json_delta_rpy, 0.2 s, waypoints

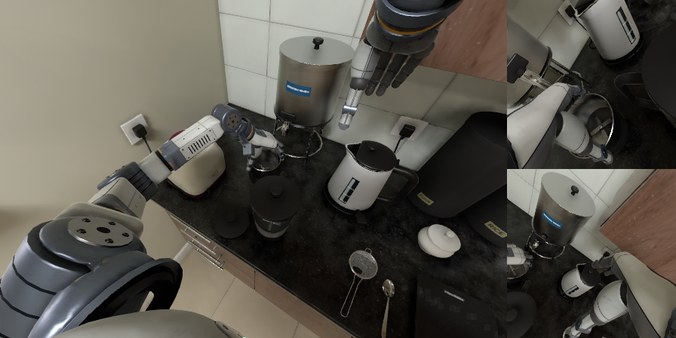R 440 56 1312, 0 0 -100, 100 0 0, 96, tips 15 -12 123, 21 106 124, 4 106 125, -13 107 122, -28 104 102. L 500 247 996, 0 0 -100, -82 57 0, 96, tips 16 7 124, 21 -109 122, 4 -109 124, -13 -107 122, -28 -102 103. Head 32 50. Camera 106 41 1494, 54 34 -77, 53 -85 0

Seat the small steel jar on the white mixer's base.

{"right": {"position": {"x": -0.3, "y": 0.1, "z": 0.1}}, "left": {"position": {"x": -7.7, "y": 29.3, "z": 42.0}, "rotation": {"roll": 0.0, "pitch": -0.1, "yaw": 0.0}, "grip": 0.89, "thumb": {"thumb_x": -1.7, "thumb_y": -37.0, "thumb_z": 2.0}, "index": {"index_x": -1.3, "index_y": 17.0, "index_z": 4.6}, "middle": {"middle_x": 0.3, "middle_y": 15.6, "middle_z": 1.8}, "ring": {"ring_x": 1.1, "ring_y": 8.0, "ring_z": 1.5}, "little": {"little_x": -0.1, "little_y": 0.0, "little_z": 0.0}}}
